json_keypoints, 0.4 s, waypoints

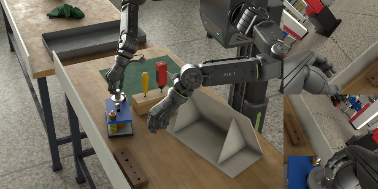R 558 28 176, 2 2 -100, 81 59 3, 19, tips 13 22 104, 20 54 105, 6 53 105, -8 35 47, -19 35 43. L 525 449 295, 0 0 -100, -100 -10 0, 24, tips 13 -21 105, 20 -58 106, 5 -58 105, -9 -34 55, -19 -34 49. Base. Camera 873 1370 1093, -25 -79 -56, -95 31 -1
{"right": {"points": [555.4, 25.4, 295.7, 542.5, 16.3, 175.2, 573.9, 39.0, 176.4], "thumb": [12.7, 22.1, 104.4], "index": [20.0, 53.9, 105.4], "middle": [5.5, 53.2, 104.8], "ring": [-8.2, 35.3, 47.3], "little": [-18.5, 35.4, 42.7]}, "left": {"points": [524.6, 449.5, 415.4, 502.8, 447.0, 295.4, 546.5, 451.4, 295.4], "thumb": [12.7, -21.3, 104.9], "index": [20.2, -57.7, 105.5], "middle": [4.9, -57.9, 105.5], "ring": [-8.6, -34.1, 55.2], "little": [-18.6, -34.2, 48.6]}, "base": [0.0, 0.0, 0.000]}

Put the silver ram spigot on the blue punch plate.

{"right": {"points": [554.8, 25.4, 285.6, 548.6, 21.0, 165.2, 567.8, 34.9, 166.1], "thumb": [13.6, 32.0, 101.6], "index": [19.1, 48.3, 103.7], "middle": [5.4, 49.6, 103.3], "ring": [-8.2, 35.4, 47.2], "little": [-18.3, 35.4, 42.6]}, "left": {"points": [524.2, 448.6, 415.7, 502.4, 446.3, 295.7, 546.3, 450.6, 295.8], "thumb": [11.9, -21.1, 104.9], "index": [20.2, -57.8, 105.5], "ring": [-8.6, -34.2, 54.9], "little": [-18.3, -34.2, 48.2]}, "base": [0.1, 0.0, 0.000]}
